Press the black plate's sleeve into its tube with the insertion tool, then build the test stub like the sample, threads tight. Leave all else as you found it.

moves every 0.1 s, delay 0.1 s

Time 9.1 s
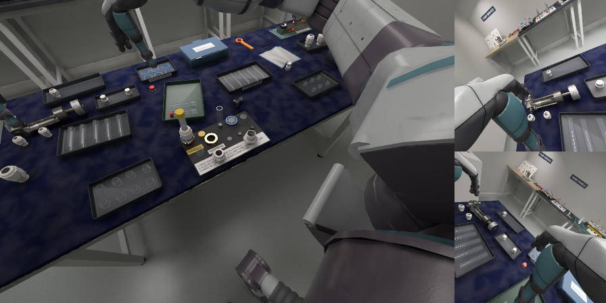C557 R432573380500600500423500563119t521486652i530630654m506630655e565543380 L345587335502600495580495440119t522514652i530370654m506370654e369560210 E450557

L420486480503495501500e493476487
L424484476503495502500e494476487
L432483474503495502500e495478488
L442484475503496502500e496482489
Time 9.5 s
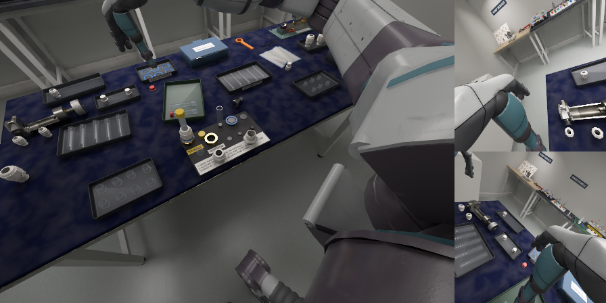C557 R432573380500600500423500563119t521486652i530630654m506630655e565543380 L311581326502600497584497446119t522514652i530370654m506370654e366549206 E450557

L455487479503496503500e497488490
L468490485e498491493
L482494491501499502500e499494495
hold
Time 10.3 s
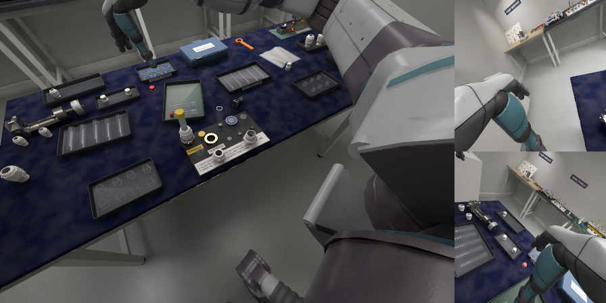C557 R432573380500600500423500563119t521486652i530630654m506630655e565543380 L289575316498600501587502450119t522514652i530370654m506370654e365543202 E450557

B497504495
B493509487
B489516477
B485521470
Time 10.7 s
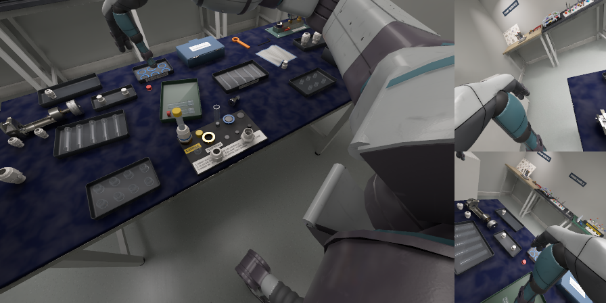C557 R432574380500600499423500563119t521486652i530630654m506630655e564543381 L289575316499600501587502450119t522514652i530370654m506370654e365542201 E450557

B481526463
B479530458
B477534454
B476536451
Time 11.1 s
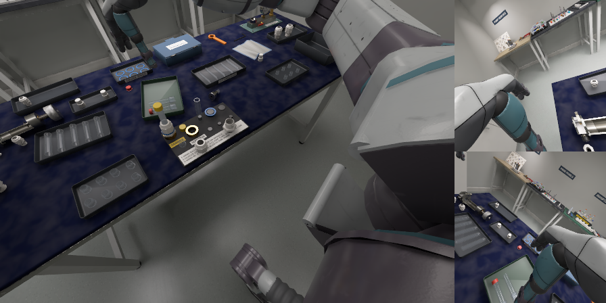C557 R432573380500600500423500563119t521486652i530630654m506630655e562543383 L289575316498600501587502450119t522514652i530370654m506370654e365543201 E450557

B476536449
B476536450
B477534453
B478531456
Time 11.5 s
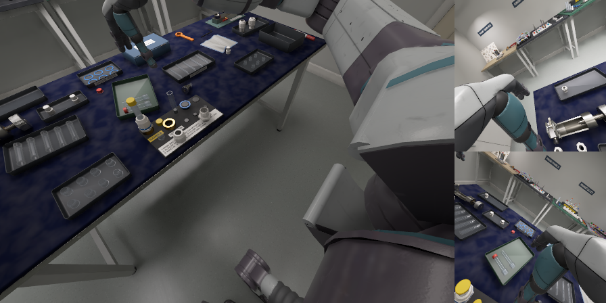C557 R432573380500600500423500563119t521486652i530630654m506630655e562543383 L289575316498600501587502450119t522514652i530370654m506370654e365543201 E450557

B481528461
B484523467
B488518475
B491512483
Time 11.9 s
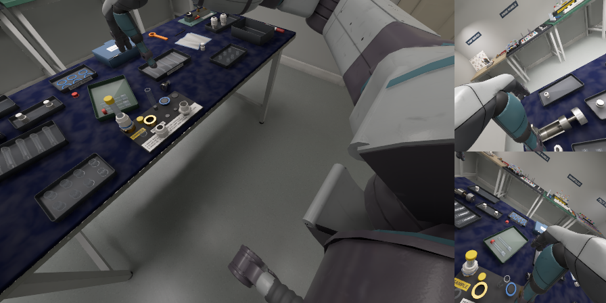C557 R432573381500600500423500563119t521486652i530630654m506630655e563543382 L289575316498600501587502450119t522514652i530370654m506370654e365543202 E450557

L499501501 B496505492
hold
hold
hold
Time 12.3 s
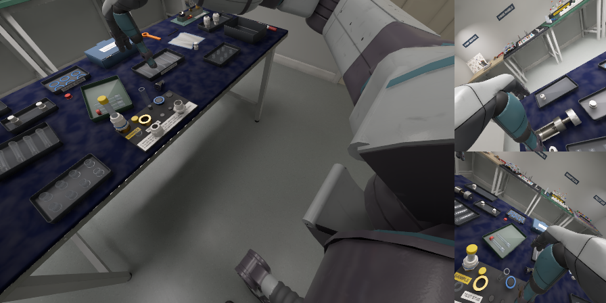C557 R432573380500600500423500563119t521486652i530630654m506630655e565543380 L289575316498600501587502450119t522514652i530370654m506370654e364542202 E450557

hold
hold
hold
hold
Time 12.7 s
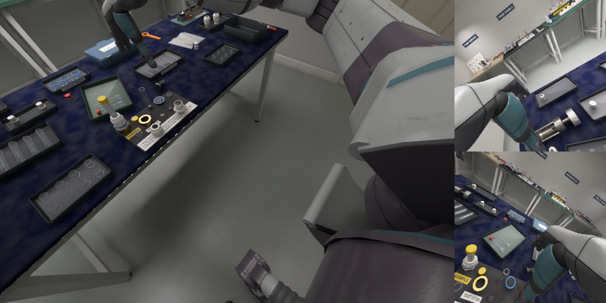C557 R432573380500600500423500563119t521486652i530630654m506630655e565543381 L289575316498600501587502450119t522514652i530370654m506370654e365543202 E450557

hold
E511496
E536488
E570476
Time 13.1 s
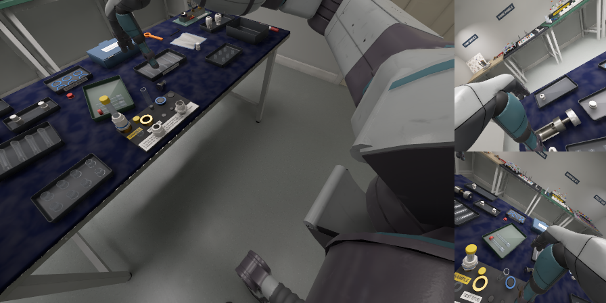C556 R435573382500600500424500565119t521486652i530630654m506630655e568543379 L291575321498600501586502448119t522514652i530370654m506370654e364543205 E451556

E602465
E623458
E628456
E617460
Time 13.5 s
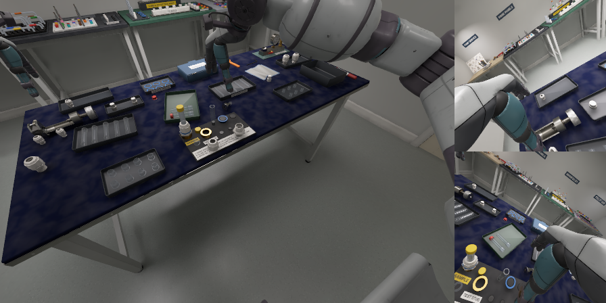C549 R492576394500600500452500588119t521486652i530630654m506630655e615546345 L335577387499600501562502422119t522514652i530370654m506370654e363545253 E472549

E592469
E556481
hold
hold
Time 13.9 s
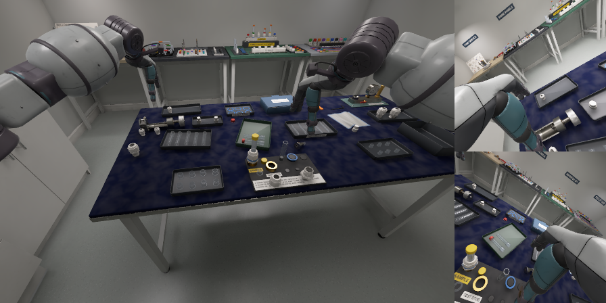C540 R564579381500600500495500600119t521486652i530630654m506630655e653549282 L420580443499600502522502402119t522514652i530370654m506370654e386548310 E498541

hold
hold
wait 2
L500506500t500499500i500501500m500502500
L501513500t500495501i500505501m500505500
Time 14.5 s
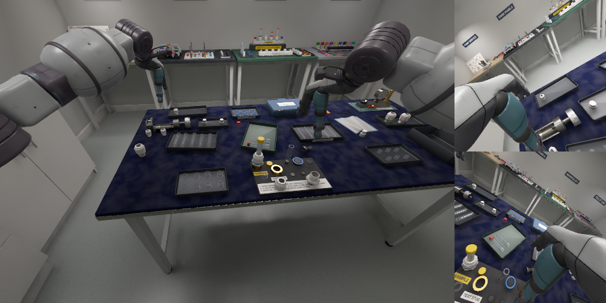C540 R566579379500600500497500600119t521486652i530630654m506630655e654549279 L424580444499600502520502402119t522514652i530370654m506370654e388548312 E499540

L502519499t500492501i500508501m500508500
L502523499t500490501i500509501m500510500
L502528499t500490500i500510500m500511500
L503529499t500490500i500510500m500511500
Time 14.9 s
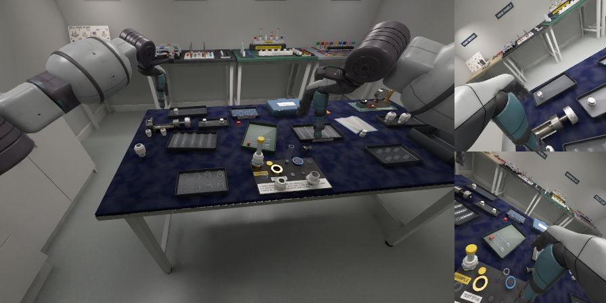C540 R566579379500600500497500600119t521486652i530630654m506630655e654549279 L425588444499600502520502402106t522505653i530379655m506378654e387552312 E499540

L503528499t499490500i500510500m500511500e499511498
L502524500t499489500i500510500m500511500e499508498
L502519500t500489500i500511500m500511500
L501515499t500489500i500510500m500510500
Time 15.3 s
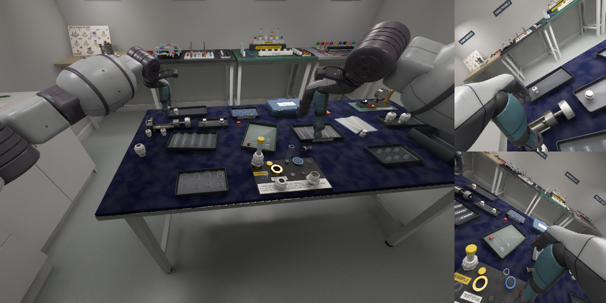C540 R566579379500600500497500600119t521486652i530630654m506630655e654549279 L426599444499600502520502402080t521492653i530392655m506392654e387557311 E499540

L501509499t501494500i500503500m500502500
L501505500t500502500m500501500
L501503500t500501500i500502500m500502500
Lt500498500m500501500
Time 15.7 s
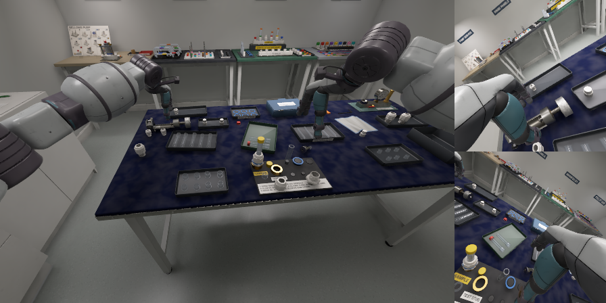C540 R566579379500600500497500600119t521486652i530630654m506630655e654549279 L426604444499600502520502402064t522484653i530400655m506399654e387559311 E499540

Lt501484499i500511499m500505499
Lt500499500i500501500m500501500
Lt500498500i500501500m500502500
Lt499505500i500496500m500499500
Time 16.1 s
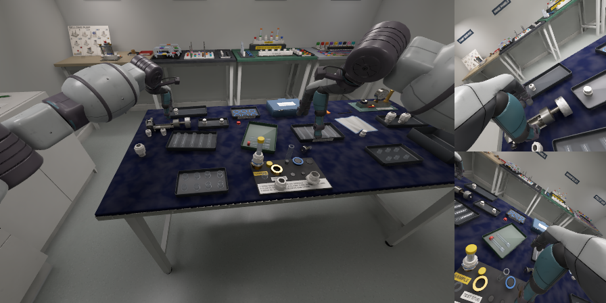C540 R566579379500600500497500600119t521486652i530630654m506630655e654549279 L426604444499600502520502402050t522476653i530407654m506403654e387560311 E499540

L499502501t500503500i500497500m500499500
L498509503t500504500i500496500m500498500
L496518504
L495528505500501499500
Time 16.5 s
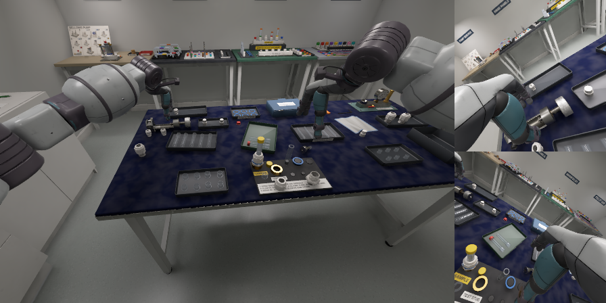C540 R566579379500600500497500600119t521486652i530630654m506630655e654549279 L426605444499600502520502402058t521481653i530403655m506402654e388560311 E499540

L496533505m500499500
L498532503e503511499
L499527501
L499520500
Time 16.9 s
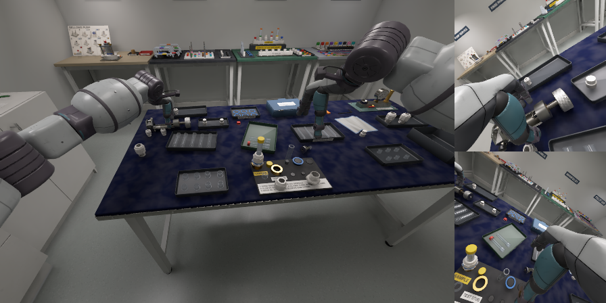C540 R566579379500600500497500600119t521486652i530630654m506630655e654549279 L425619446500600501519501402062t521483653i530401655m506401654e390566311 E499540

L500516499
L500510500
L500510500
hold
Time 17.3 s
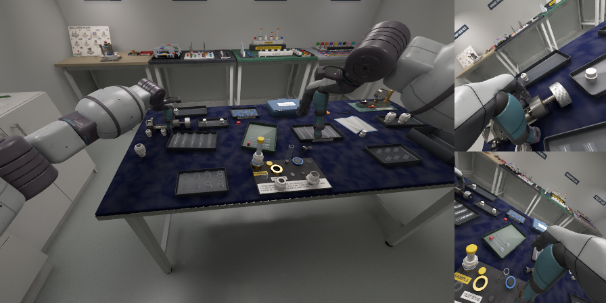C540 R566578380500600500497500600119t521486652i530630654m506630655e654549280 L424624446501600501519501402061t521483653i530401655m506401654e390568311 E499540

hold
L499505500
L499501500
L500500500t500501501
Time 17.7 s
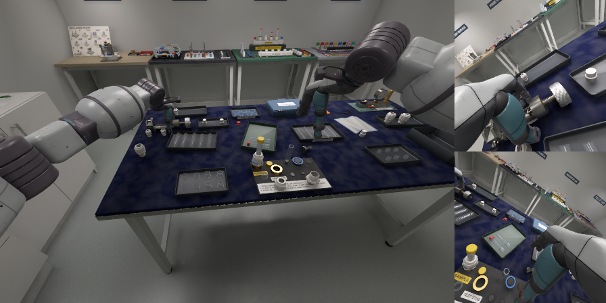C540 R566579380500600500497500600119t521486652i530630654m506630655e654549279 L424624446501600501519501402061t521483653i530401655m506401654e391568311 E499540

Lt500501501
hold
Lt500502500
Lt500499500i500502500m500501501
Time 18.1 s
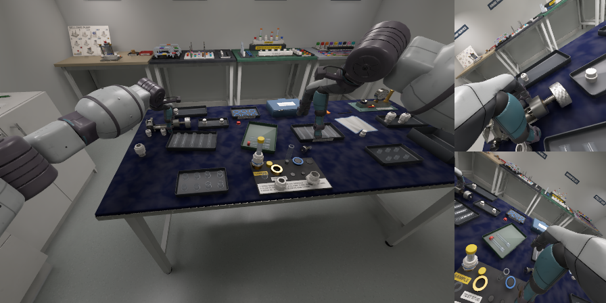C540 R566579379500600500497500600119t521486652i530630654m506630655e654549279 L424624446500600501519501402061t521483654i530401655m506401654e390568311 E499540

Lt500496499i500505500m500505500
Li500505500
Lt500495500i500505500m500505500
Lt500496500i500505500m500505500
Lt500496500i500505500m500505500
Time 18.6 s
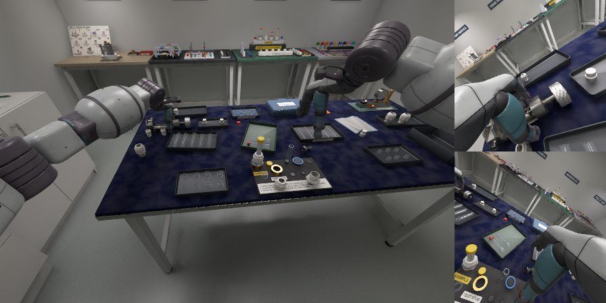C540 R566579379500600500497500600119t521486652i530630654m506630655e654549279 L424624446500600501519501402053t522480653i530406655m506406654e390568311 E499540

Lt500496500i500505500m500505500
Lt500496500i500505500m500505500
Lt500495500i500505500m500505500
Lt500495500i500505500m500505500
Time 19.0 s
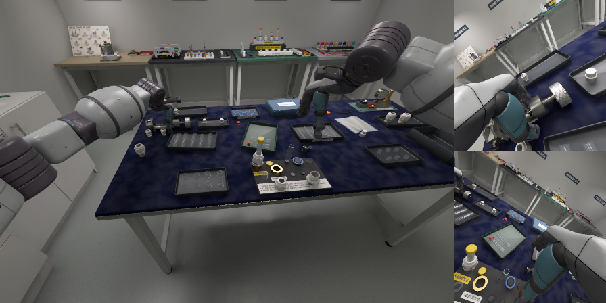C540 R566579379500600500497500600119t521486652i530630654m506630655e654549279 L424624446500600501519501402044t522477653i530412655m506412654e390568311 E499540

Lt500495500i500501500m499500500
Lt500495500m500499500
Lt500498500
Lt500495499i500506499m500503499
Lt500490498i500509498m500505499
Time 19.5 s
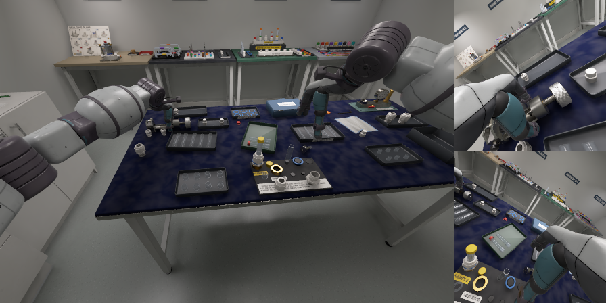C540 R566579379500600500497500600119t521486652i530630654m506630655e654549279 L424624446500600501519501402038t522473654i530414655m506413655e390568311 E499540

Lt501485496i500512497m500507498
Lt501486497m500505499
Lt501485497m500505499
hold
hold
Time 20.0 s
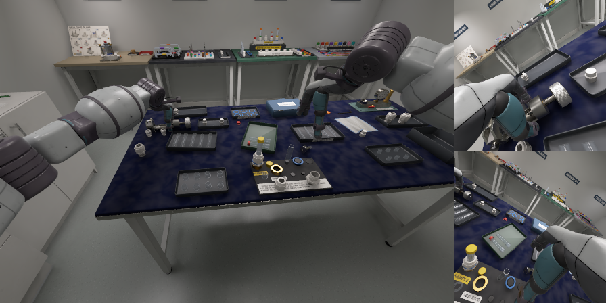C540 R566579379500600500497500600119t521486652i530630654m506630655e654549279 L424624446500600501519501402034t522471653i530417654m506416654e390568311 E499540

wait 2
L500499501
L500493501
L500485501
L500479500
L500480499
L500485499
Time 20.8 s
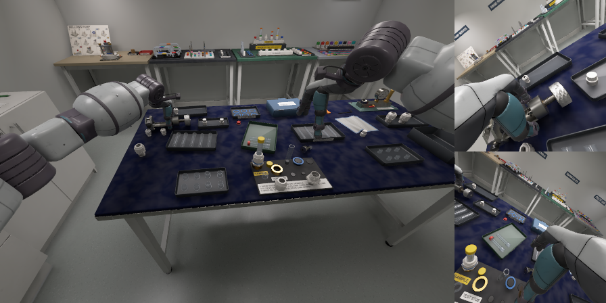C540 R566579379500600500497500600119t521486652i530630654m506630655e654549279 L424621446500600501519501402034t522471653i530417654m506416655e390566310 E499540

hold
hold
hold
L504490495
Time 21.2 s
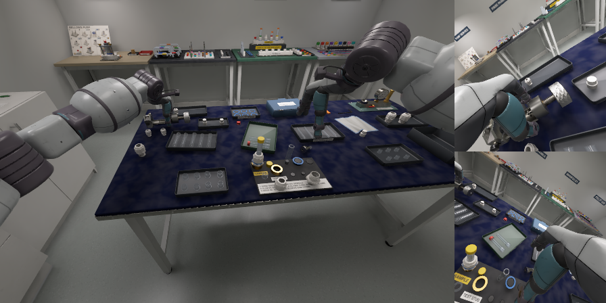C540 R566579379500600500497500600119t521486652i530630654m506630655e654549279 L424617446500600502519502402034t522471653i530417654m506416655e389565311 E499540

L508482489500501500500e491492497
L515474482500502500500e487489494
L521470476500502500500e486490493
L527471469500502500500e484492491
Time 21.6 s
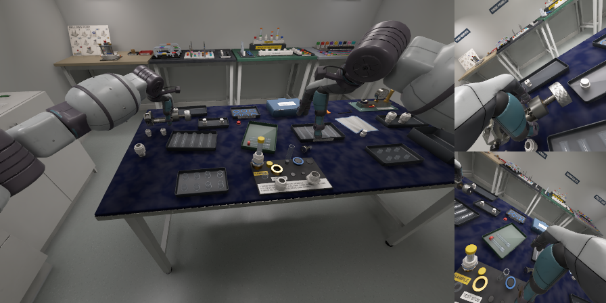C540 R566579379500600500497500600119t521486652i530630654m506630655e654549279 L428611441500600502518502402034t522471653i530417654m506416655e386563309 E499540

L531477463499502500500e485495491
L534486459499502500500e486497491
L536492458e489500492
L536497457499501500500e493504494
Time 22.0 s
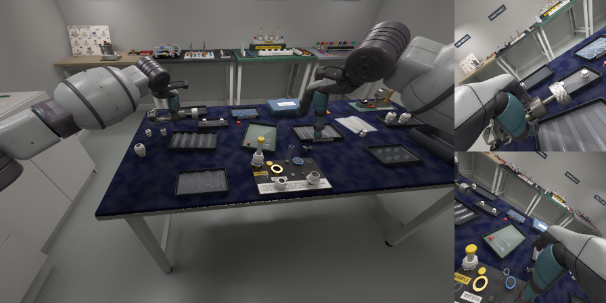C540 R566579379500600500497500600119t521486652i530630654m506630655e654549279 L441602427500600503515503401034t522471653i530417654m506416655e379561305 E499540

L537498458e496504496
L536499458499501500500e497503497
L536498457499502499500e499502499
L536497457e502502501
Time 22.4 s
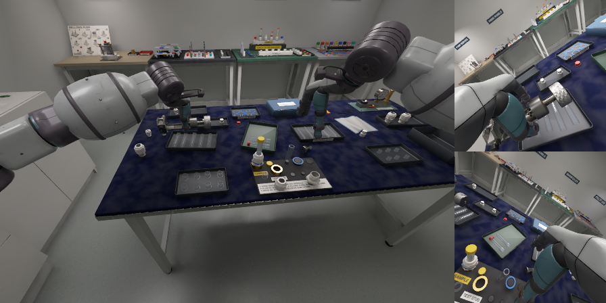C540 R566579379500600500497500600119t521486652i530630654m506630655e654549279 L457602409499600503514503401034t522471653i530417654m506416655e376563302 E499540

L536498458499502500500e505503503
L537501458499503500500e507504504
L534508461498503500500e507507504
L523524473e506513501
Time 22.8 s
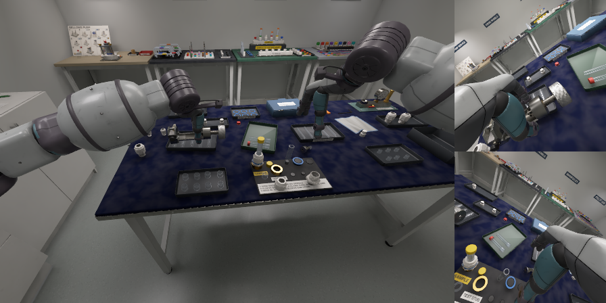C540 R566579379500600500497500600119t521486652i530630654m506630655e654549279 L473602391500600503510503401034t521471653i530417654m506416655e377564303 E499540

L512539487499501500500e503520497
L504541496e501520495
L501535498e500516495
L501522500e499510496
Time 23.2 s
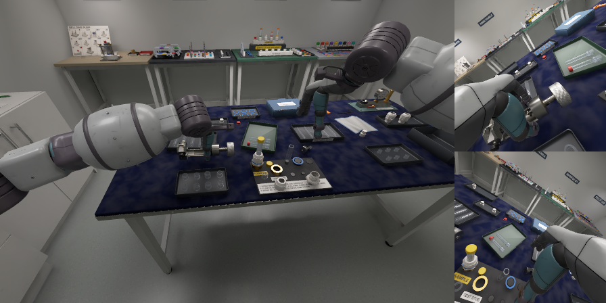C540 R566579379500600500497500600119t521486652i530630654m506630655e654549279 L479617383500600502508502400034t521471653i530417654m506416655e379572302 E499540

L501514499e500507498
L500506499e500503499
hold
hold
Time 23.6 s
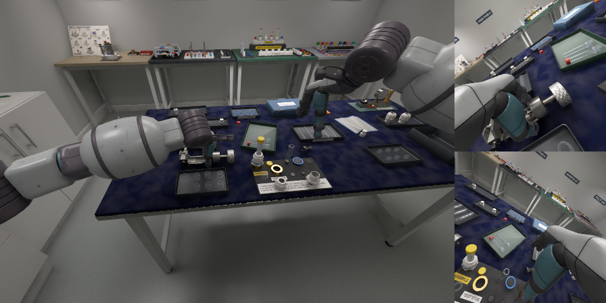C540 R566579379500600500497500600119t521486652i530630654m506630655e654549279 L479624383500600502508502400034t521471653i530417654m506416655e379575301 E499540

hold
L500502500t500493499i500505499m500503499
Lt499500500i500501500m500501500
Lt500501500i500499500m500499500
Lm500499500
Lt500501500i500499500m500499500
Lt500502500i500499500m500499500
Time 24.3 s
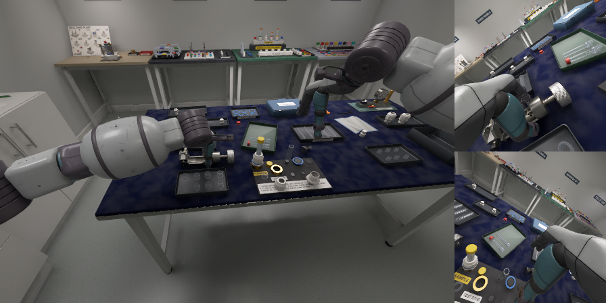C540 R566579379500600500497500600119t521486652i530630654m506630655e654549279 L479624383500600501508501400037t521472653i530415655m506415655e379575301 E499540

Lt500506500i500495500m500495500
Lt500510500i500490499m500490499
Lt500515500i500488500m500489500
Lt500514500i500492500m500492500
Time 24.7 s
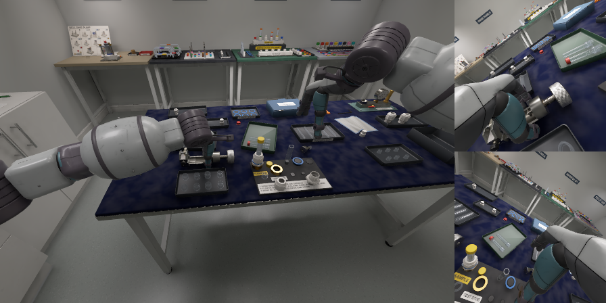C540 R566579379500600500497500600119t521486652i530630654m506630655e654549279 L479624384500600502508502400046t521476653i530410655m506409655e379575301 E499540

Lt500511500
hold
hold
Lt500501500
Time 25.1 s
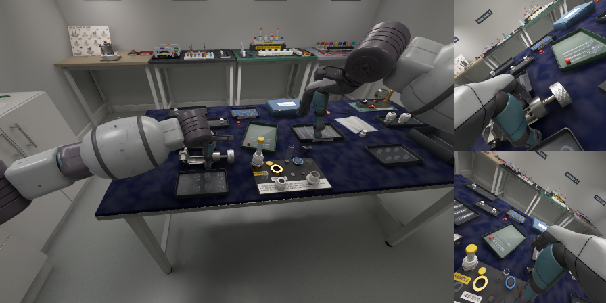C540 R566579379500600500497500600119t521486652i530630654m506630655e654549279 L479624383500600502508502400066t521489653i530402655m505402655e379575301 E499540

L500496499t500495501
L500485499t500493500i500503500m500502499
L498470498t500488499i500506499m500503499
L496458495t501485499i500509499m500505499e494479502
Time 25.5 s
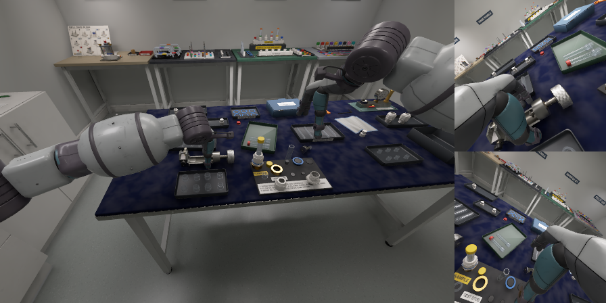C540 R566579379500600500497500600119t521486652i530630654m506630655e654549279 L479622383500600502508502400063t522485653i530402655m505402655e379574301 E499540

L492453490t500501500i500497500m500498500e490475500
L489453485e488477497
L488462485t499507501m500497501e488482495
L491472489e491486496
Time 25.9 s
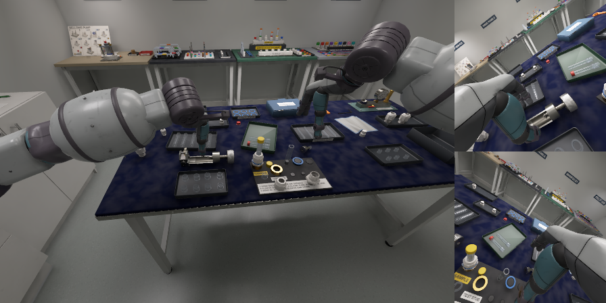C540 R566579379500600500497500600119t521486652i530630654m506630655e654549279 L476600378500600502508502400058t521481653i530403654m505402654e375565301 E499540

L494484493
L497492497
L499496499
hold
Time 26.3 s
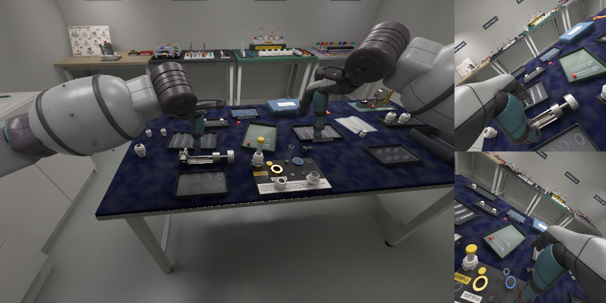C540 R566579380500600500497500600119t521486652i530630654m506630655e654549279 L473594375500600502508502400060t521482654i530402654m505402655e372561300 E499540

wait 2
Rm500499500
Ri497500500m500482500
Ri494500500m500450485
Ri493500499m502434457
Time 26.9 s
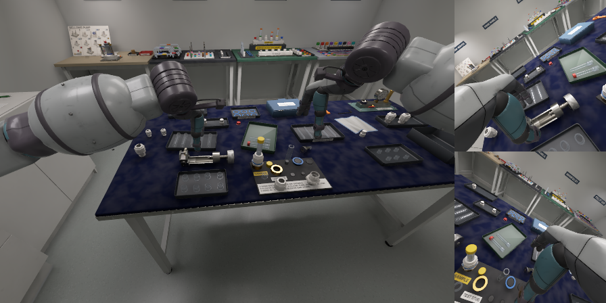C540 R566579379500600500497500600119t521486652i529630654m506625655e654549279 L473594375500600502508502400060t521482654i530402654m505402655e372561300 E499540

Ri495500499m503448443
Rm503476457
hold
Rm500499494
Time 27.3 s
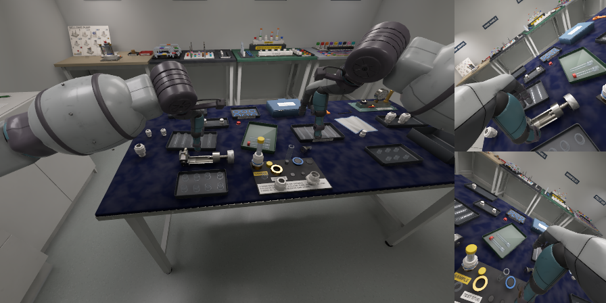C540 R566579380500600500497500600086t521486652i522629653m508556599e654549279 L473594375500600502508502400060t521482654i530402654m505402655e372561300 E499540

hold
R500500500500502500500t500502501i499491502
R501500502500508500500t500505501i499487502
R503500504500515500500t500508501i500486501
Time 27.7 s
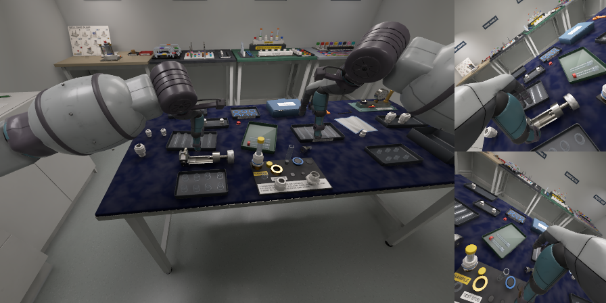C540 R566579380500600500498500600084t521486652i522627653m508555593e654549279 L473594375500600502508502400060t521482654i530402654m505402655e372561300 E499540

R504500506500523500500t500511501i500488500
R504500508500528500500t500512501i500490500
R504500508500530499500i500490500e482498524
R504500508500531499500t500505498i500490500e481497525
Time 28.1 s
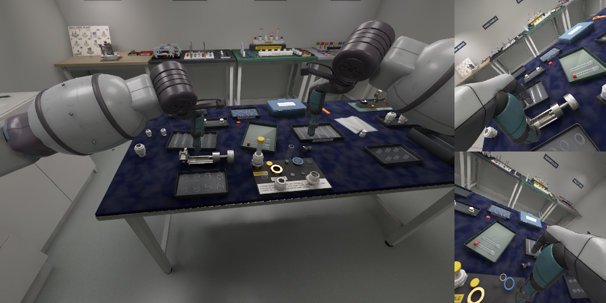C540 R568579381499600500524500597065t522497655i521611654m508555593e650550285 L473594375500600502508502400060t521482654i530402654m505402655e372561300 E499540

R504499508500531499500t500506499i500489500e477498527
R504500508500531499500t499508499i500489500e477497526
R504499508500532498500t500510500i500495500e477484525
R505501508499532498500t500511500i501495500e478472523
